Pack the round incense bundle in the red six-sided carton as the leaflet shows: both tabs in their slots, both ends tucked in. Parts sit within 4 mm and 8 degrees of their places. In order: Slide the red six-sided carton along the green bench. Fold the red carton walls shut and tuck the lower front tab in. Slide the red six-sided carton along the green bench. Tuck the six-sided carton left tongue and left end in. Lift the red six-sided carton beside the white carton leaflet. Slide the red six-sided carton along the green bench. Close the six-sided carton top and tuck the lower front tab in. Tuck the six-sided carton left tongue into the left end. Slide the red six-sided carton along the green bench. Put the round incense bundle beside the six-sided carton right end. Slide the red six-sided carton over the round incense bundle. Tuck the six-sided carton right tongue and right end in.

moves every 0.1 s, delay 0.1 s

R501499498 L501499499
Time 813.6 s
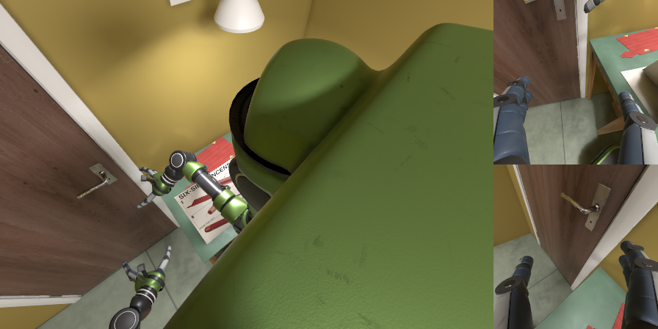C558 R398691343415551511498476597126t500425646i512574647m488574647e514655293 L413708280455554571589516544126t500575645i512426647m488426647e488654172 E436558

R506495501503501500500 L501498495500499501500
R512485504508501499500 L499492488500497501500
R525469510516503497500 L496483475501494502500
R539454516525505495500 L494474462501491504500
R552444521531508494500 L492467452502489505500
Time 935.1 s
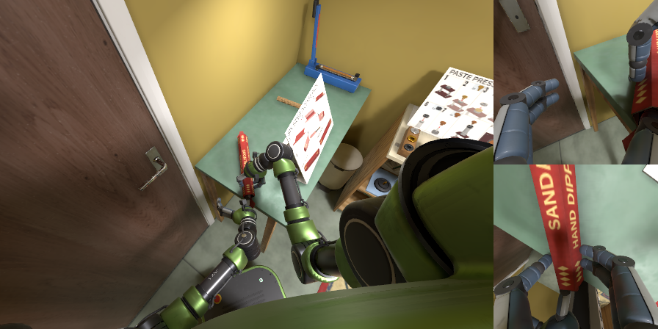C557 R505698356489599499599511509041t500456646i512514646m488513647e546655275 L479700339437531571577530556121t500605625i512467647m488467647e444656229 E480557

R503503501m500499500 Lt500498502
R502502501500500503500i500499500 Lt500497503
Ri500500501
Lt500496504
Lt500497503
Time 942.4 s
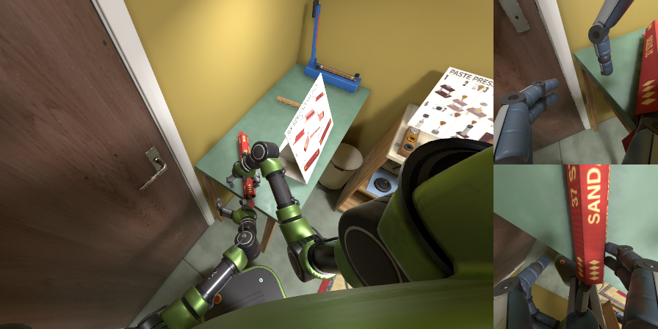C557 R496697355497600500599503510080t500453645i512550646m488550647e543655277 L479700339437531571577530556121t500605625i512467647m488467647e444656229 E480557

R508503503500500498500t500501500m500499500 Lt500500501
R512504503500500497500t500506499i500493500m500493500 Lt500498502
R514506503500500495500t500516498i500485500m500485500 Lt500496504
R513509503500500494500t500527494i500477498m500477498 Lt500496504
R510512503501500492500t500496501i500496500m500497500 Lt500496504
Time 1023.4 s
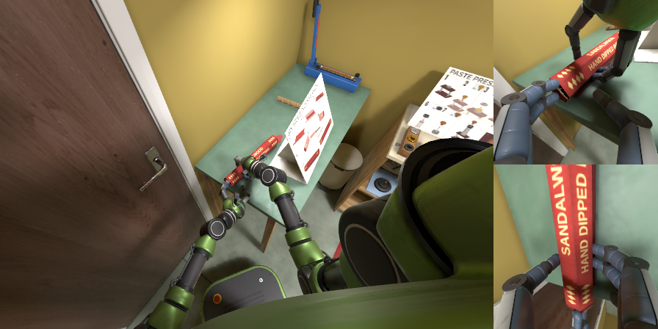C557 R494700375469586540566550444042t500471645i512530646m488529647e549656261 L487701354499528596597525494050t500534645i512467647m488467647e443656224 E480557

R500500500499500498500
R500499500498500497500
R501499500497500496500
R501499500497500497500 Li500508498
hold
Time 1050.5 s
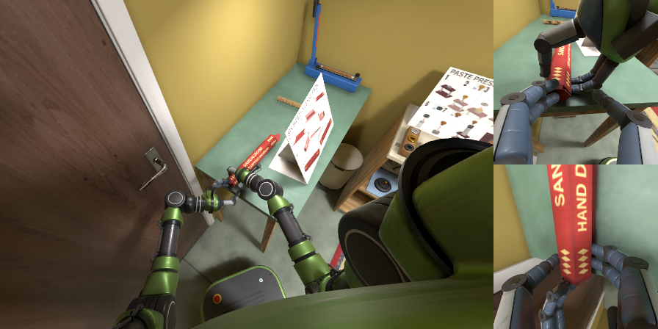C557 R487700363461582541567556451041t500470645i512528646m488527646e553655252 L484697350564538567573498431050t500534645i512467647m488468646e443655241 E480557

L502498502
L502498503
L502498503m500498501
L503499502
L502499502
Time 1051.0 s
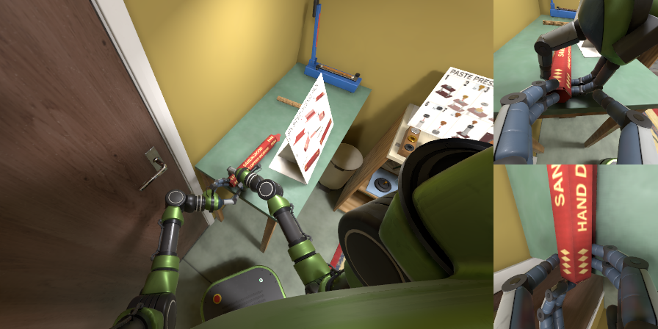C557 R487700363461582541567556451041t500470645i512528646m488527646e553655252 L484696350564538567573498431049t500534645i512467647m488468646e443655242 E480557

L499498498
L495497493m500497500
L489494486
L485493480m500499500
L487494483m500501500
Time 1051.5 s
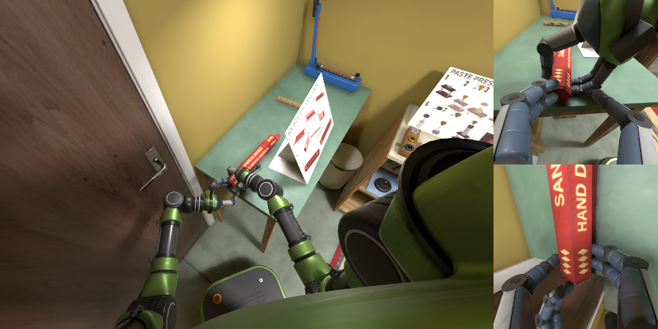C557 R487700363461582541567556451041t500470645i512528646m488527646e553655252 L482695348564538567573498431051t500534645i512467647m488465647e442655240 E480557

hold
hold
L499500498m500501500
hold
hold
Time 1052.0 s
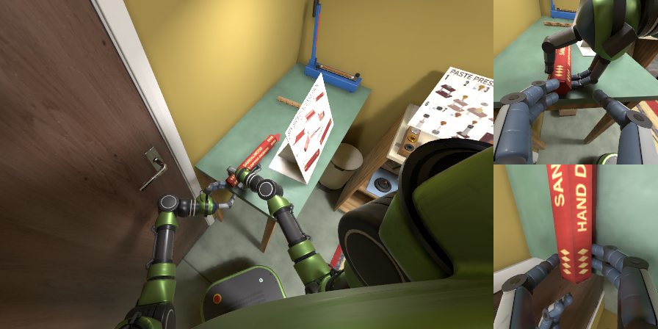C557 R487700363461582541567556451041t500470645i512528646m488527646e553655252 L480694345564538567573498431050t500534645i512467647m488466647e443655236 E480557

hold
R499491500501500500500 L499498497502500502500
R499480502502499498500 L497496494504500504500
R499460506504498496500 L493493488508500508500
R499445510506498494500 L490490482512500512500
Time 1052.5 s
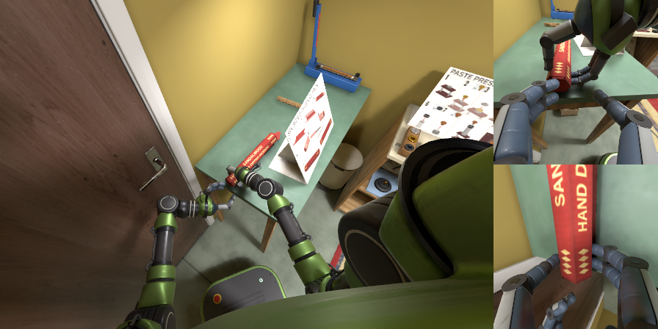C557 R486697363462582542568556452041t500470645i512529646m488528646e553655252 L479693344563538568573502431050t500534645i512467647m488467647e443655235 E480557

R500436514507499491500 L488486477516500515500
R501433518506500489500 L487483475517500517500
R502432522506500486500 L488481475517500518500
R503433525505501485500 L489481478517501518500
R507433526504501487500 L491483482517502519500
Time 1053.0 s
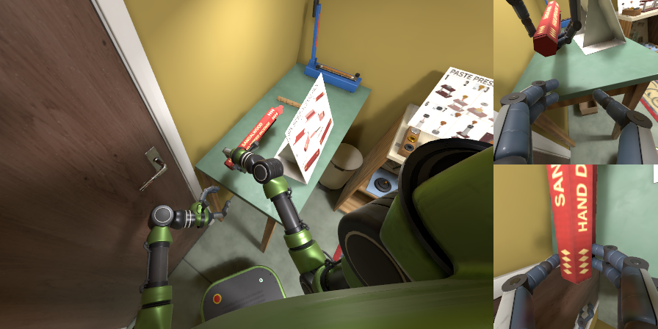C557 R487671371473583549576549458041t500470645i512529646m488528646e550656259 L474687335555535576569533435050t500534645i512467647m488467647e445656221 E480557

R510434526502501489500 L492485485516503519500
R515434525501500492500 L494487487516504519500
R519435524500500494500 L495488489515505519500
R523436524499500497500 L495489491515507519500
R527437523497500499500 L496491492514507520500
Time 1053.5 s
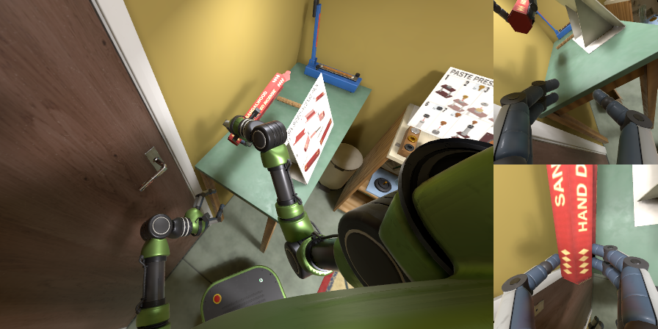C557 R492645382484585551582540459041t500470645i512529646m488528646e542655278 L471682330550531580552563443050t500534645i512467647m488467647e447654210 E480557

R532439520496499502500 L496491494514508520500
R538441516496499504500 L497492494513508520500
R546447508496499505500 L497493494512508520500
R553454499496499507500 L497493494512509520500
R559464489496499508500 L496493494512509520500
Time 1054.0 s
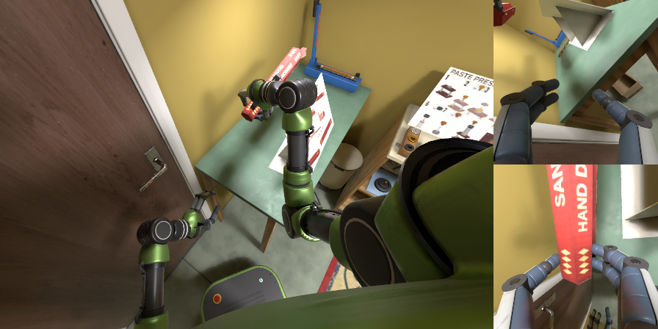C557 R507621388480587546581541457041t500470645i512529646m488528646e540648301 L469679327551531580525584452050t500534645i512467647m488467647e447653205 E480557

R563474482496499509500 L496494495511510520500
R564485475497499509500 L496495495511510520500
R564495471497499509500 L496495496510510521500
R561506467497499508500 L496495496510510521500
R558517465498499508500 L495495496510510521500
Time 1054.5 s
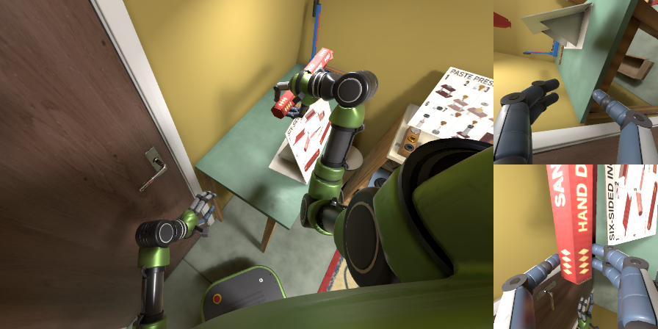C557 R532613380468585542575549457041t500470645i512529646m488528646e553647306 L467676326553533578492593465050t500534645i512467647m488467647e446653203 E480557

R553528463499500506500t500526491i500478493 L495496496509511521500
R548536463499500505500 L494497496508511521500
R542544465499500504500 L494497496508511521500
R536550467 L493497496507511521500
R530556469500500502500 L492497496507511521500
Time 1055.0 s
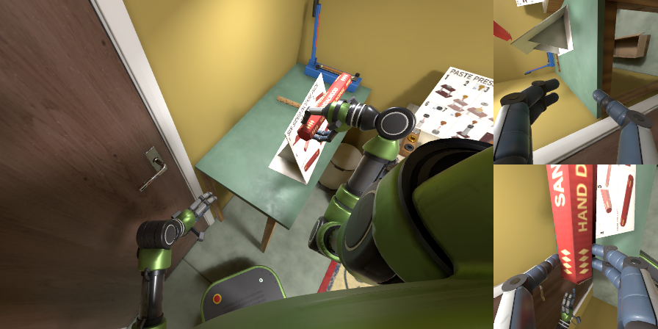C557 R553626367461583540571555456041t500470645i512529646m488528646e559652288 L465675325554540574460590481050t500534645i512467647m488467647e444652202 E480557

R525559470 L492497496506511521500
R520562472 L491497496506511522500
R516564475 L491497496506510522500
R512566477500500500500 L490496496505510522500
R509567479 L489496496505510522500
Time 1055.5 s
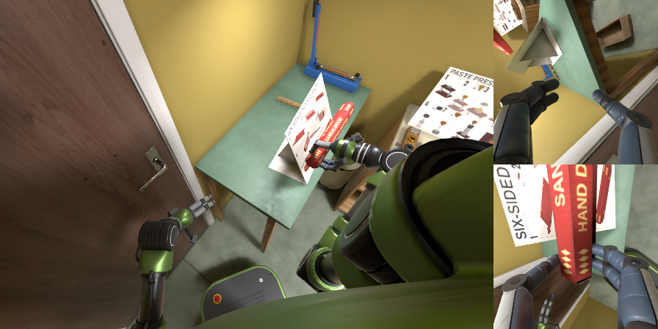C557 R562651356460582541570556456041t500470645i512529646m488528646e550656269 L462674323552550569433574496050t500534645i512467647m488467647e443652201 E480557

R507568481501500499500 L488495496504510522500
R504568483 L487494496504510523500
R501569487 L487493496503510523500
R498567490 L486493496503510523500
R496556494 L485492496502509523500
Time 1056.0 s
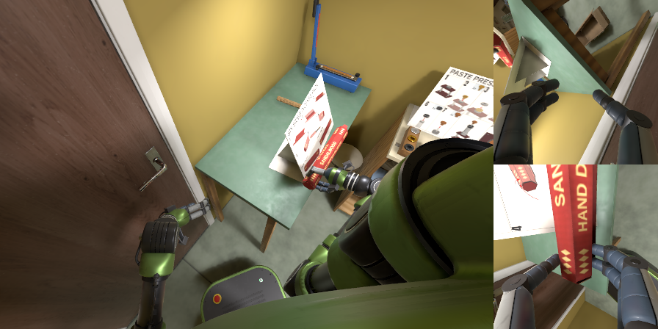C557 R565679349460582541571556457041t500470645i512529646m488528646e540655258 L456673322543562565413549511050t500534645i512467647m488467647e442652201 E480557

R496542495 L484492496502509523500
R497524497 L483491496501508524500
R498511498 L482490495501508524500
L482489495501507523500
L483489495500507522500
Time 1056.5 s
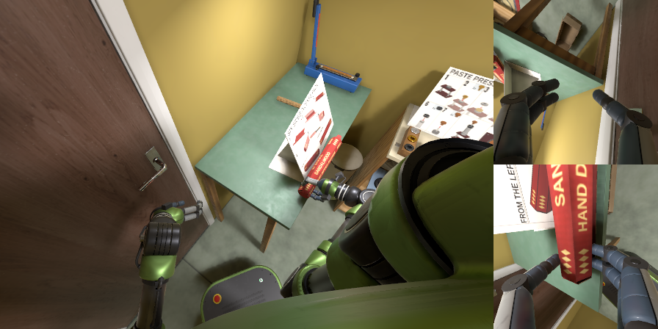C557 R564693348460582541571556457041t500470645i512529646m488528646e538655256 L449669320528574562404517523050t500534645i512467647m488467647e440652200 E480557

L486490496500505518500
L490492497500504513500
L494495498
hold
L498499499500500501500
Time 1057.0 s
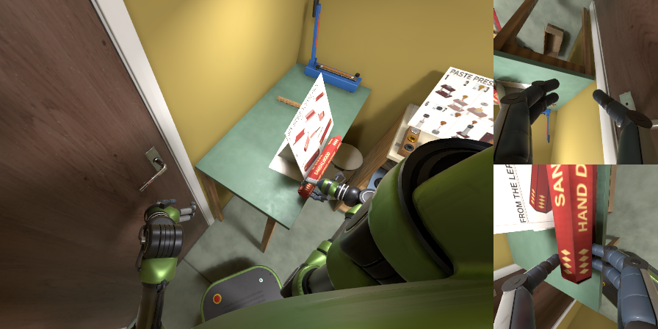C557 R563693348460582541571556457041t500470645i512529646m488528646e538655256 L444666319517578560405498530050t500534645i512467647m488467647e439652200 E480557

hold
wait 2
R503502498500498500500
R506505496499497500500
R509510495499495501500
R509513495499495501500
